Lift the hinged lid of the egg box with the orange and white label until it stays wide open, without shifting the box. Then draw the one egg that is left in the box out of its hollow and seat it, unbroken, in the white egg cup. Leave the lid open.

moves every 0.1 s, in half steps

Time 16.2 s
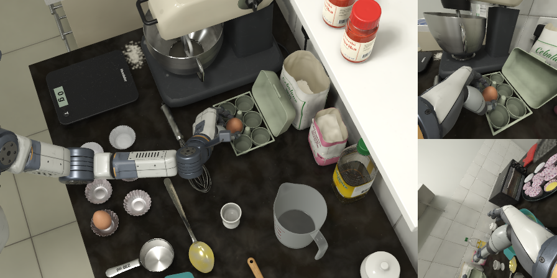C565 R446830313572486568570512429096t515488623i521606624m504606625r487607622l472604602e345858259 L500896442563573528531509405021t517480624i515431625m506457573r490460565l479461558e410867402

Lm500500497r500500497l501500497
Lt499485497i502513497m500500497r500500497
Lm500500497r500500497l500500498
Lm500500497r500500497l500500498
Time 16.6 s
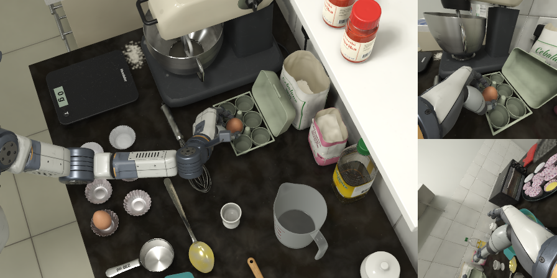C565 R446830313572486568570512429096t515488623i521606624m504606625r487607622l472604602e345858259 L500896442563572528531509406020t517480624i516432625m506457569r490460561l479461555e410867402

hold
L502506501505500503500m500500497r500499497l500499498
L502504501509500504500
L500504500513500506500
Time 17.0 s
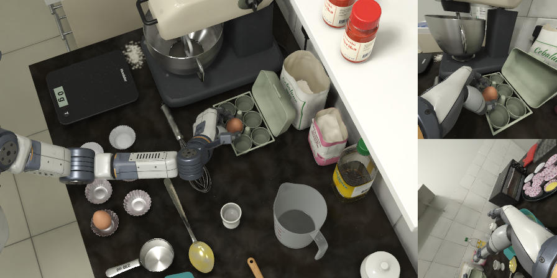C565 R446830313572486568570512429096t515488623i521606624m504606625r487607622l472604602e345858259 L500895442562572530531513406020t517480624i516432625m506457565r491459558l479460553e411867402

L501502498514500508500m500499498r499499499l500499499
L500502500514498508500
L500502500514498508500
Lt499486497i501512497m500499499r500499499l500499499
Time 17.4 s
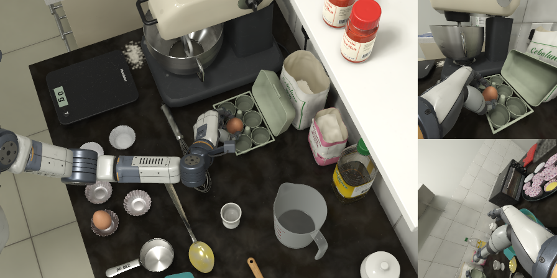C565 R446830313572486568570512429096t515488623i521606624m504606625r487607622l472604602e345858259 L501895442559572538531523408020t518479624i516432625m506456563r490459557l478459552e412866401

L500504503503500502500
hold
hold
L499500502
L499496502
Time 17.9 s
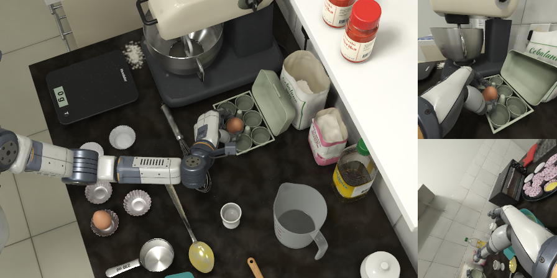C565 R446830313572486568570512429096t515488623i521606624m504606625r487607622l472604602e345858259 L501895442558572538530525408021t517479624i515432625m506455563r490458556l478458551e412866401

L499488502
L500482500t500490498i501508498r500499499
Lt501494499i500505499r500499500
Lm500500501r500500501l501501501
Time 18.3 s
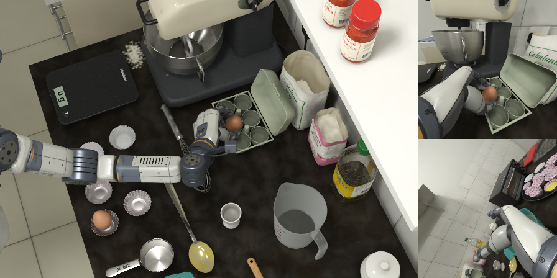C565 R446830313572486568570512429096t515488623i521606624m504606625r487607622l472604602e345858259 L500892442558572539530525408021t516479624i515432625m506455563r490457556l478458551e412866402

L500498500i501506499m500501502
L500498500t501492499i501508499m500500501
Lt501490498i501510498
L500492500t502488498i502512497m500500499r500499499l500499499
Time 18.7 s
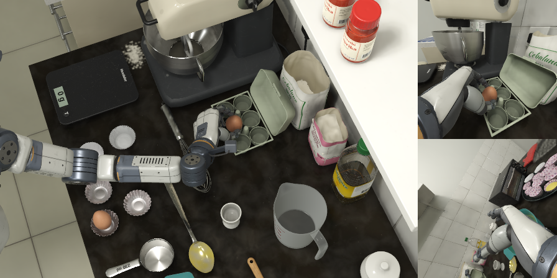C565 R446830313572486568570512429096t515488623i521606624m504606625r487607622l472604602e345858259 L500892442558572539530525408021t516479624i515431625m506455564r490458557l479459552e412866402

L500484500t502487498i502513497m500500499
L500474500t501486498
L500468500t501485497i502514497
L501460496498506499500
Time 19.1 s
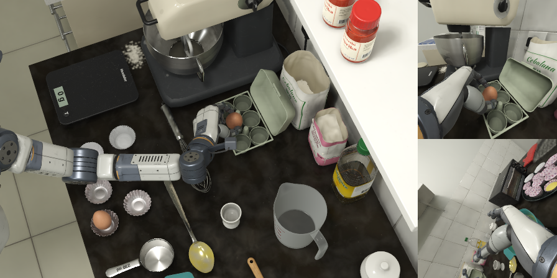C565 R446830313572486568570512429096t515488623i521606624m504606625r487607622l472604602e345858259 L500888442558572539530525408020t517479624i515432625m506455563r490457556l478458551e412866402

L500456493497510500500
L499456484496520499500e482504519
L498458472493528500500e474506523
L496464458491532499500
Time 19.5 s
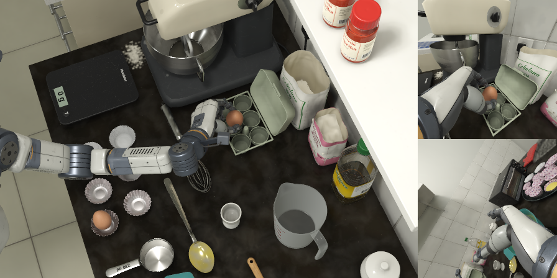C565 R446830313572486568570512429096t515488623i521606624m504606625r487607622l472604602e345858259 L500879439562573530520522405020t517478624i515432626m506455563r490457556l478458551e409867405

L495470445491534499500
L495476430491534499500
L495484420491530499500
L495490413493528500500
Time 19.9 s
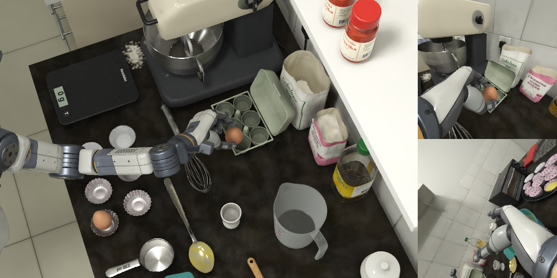C565 R446830313572486568570512429096t515488623i521606624m504606625r487607622l472604602e345858259 L499872422568573507493515401020t517478624i515432626m506455563r490457556l478458551e403869405

L495496413494526498500
L496498419494524498500
L496502426496520499500
L497502442496514499500
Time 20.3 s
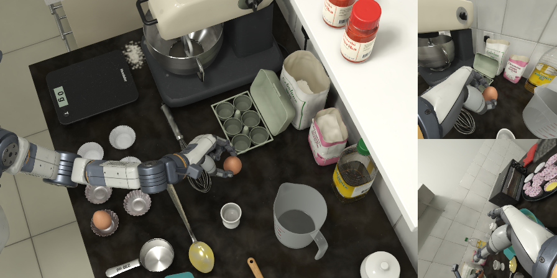C565 R446830313572486568570512429096t515488623i521606624m504606625r487607622l472604602e345858259 L498872404568573492476511404020t517478624i515432626m506455563r490457556l478458551e401871402

L499502457497510500500t500490498i501510497
L499502477497506500500t500494499i500507499
L499500494m500500501r499500501l500501501
Li501507499
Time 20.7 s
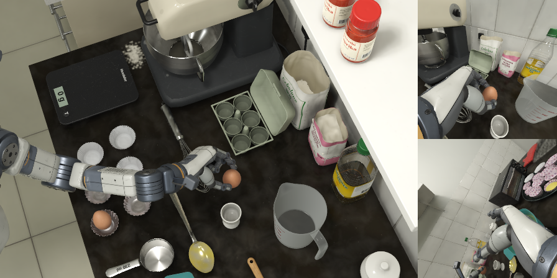C565 R446830313572486568570512429096t515488623i521606624m504606625r487607622l472604602e345858259 L498872398567573487472510405021t517479624i514431626m506455563r490457556l478458551e401871400

Lm500500502r500501501
L500500500
hold
hold
L500500483
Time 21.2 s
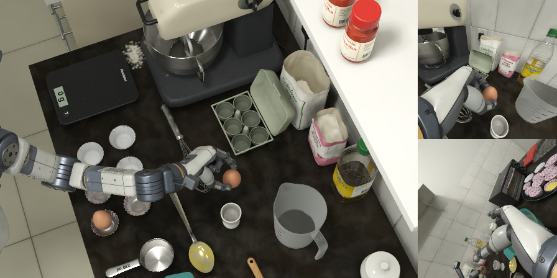C565 R446830313572486568570512429096t515488623i521606624m504606625r487607622l472604602e345858259 L498872398567573487472510405021t517479624i515431626m506455565r490458557l478459552e401871400

L498500464
L499504450
L497512446
L498528452e501502488
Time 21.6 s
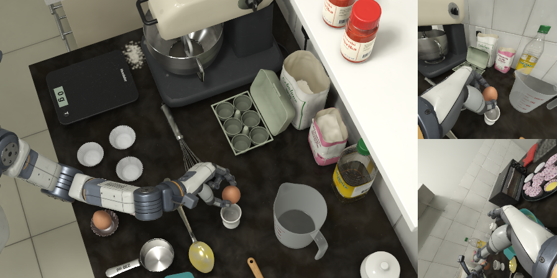C565 R446830313572486568570512429096t515488623i521606624m504606625r487607622l472604602e345858259 L497874387567573487472509405021t517479624i515431626m506455565r490458557l478459552e401872394

L499540463e500498510
L500544480e496500512
L498544489e491502506
L498536496
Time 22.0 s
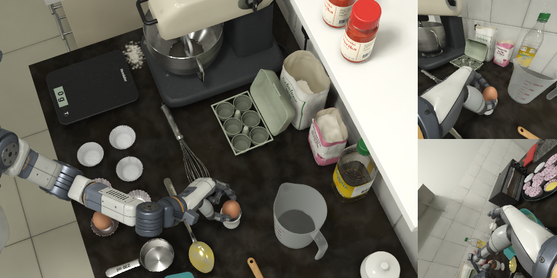C565 R446830313572486568570512429096t515488623i521606624m504606625r487607622l472604602e345858259 L497882383567573487472510405021t517479624i515431626m506455565r490458557l478459552e401872396

L498526499
L500516500
L500510500
hold
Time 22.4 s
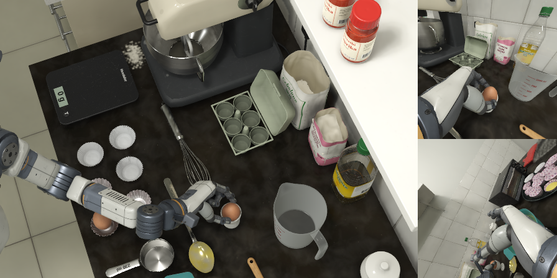C565 R446830313572486568570512429096t515488623i521606624m504606625r487607622l472604602e345858259 L497887383568573487472509405021t517479624i515431626m506455565r490458557l478459552e399872396

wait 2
Lt500496499i500504499
L500498500t499500500i499500500
Lt500502500i500498500
L500496500t500504500i500496500
L500494500t500510500i501487499m500500502r500500502l500500502
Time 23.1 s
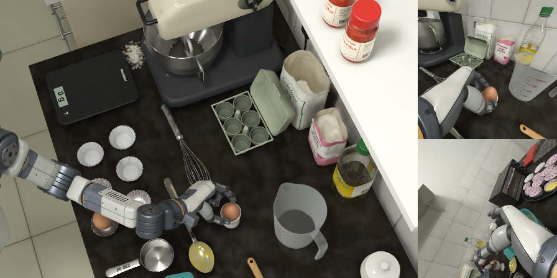C565 R446830313572486568570512429096t515488623i521606624m504606625r487607622l472604602e345858259 L497886383567573487472509405024t516481624i514429626m506455565r490458557l478459552e399872396

L500492500t499510500i500487500m500501505l501502503
L496482502t499505500i500492500m500500506r500503504l501502503
L489470502i500498500m500500505r500503504l500501502
L480456503m500501504r500502504l500500502
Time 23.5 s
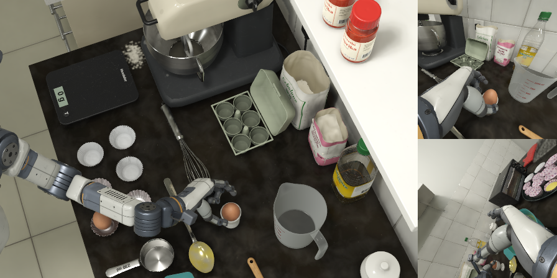C565 R446830313572486568570512429096t515488623i521606624m504606625r487607622l472604602e345858259 L496882383567573487472509405038t516490624i515417626m506456571r490461562l478461555e399872396

L475444504m500501503
L469434505r500500502l501500502
L465430504
L464430506r500499501l500500502
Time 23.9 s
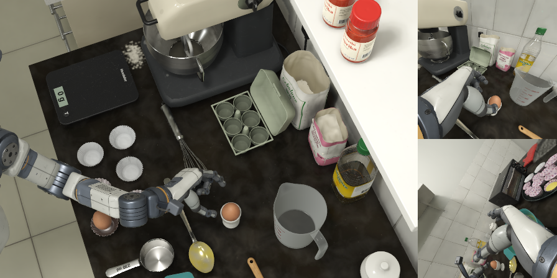C565 R446830313572486568570512429096t515488623i521606624m504606625r487607622l472604602e345858259 L489868384567573487472509405038t515490624i515417626m506457574r490461565l479461558e400872396

L467434506r500499501l500500502
L472444505r500499501
L478458504
L488478504e504500491
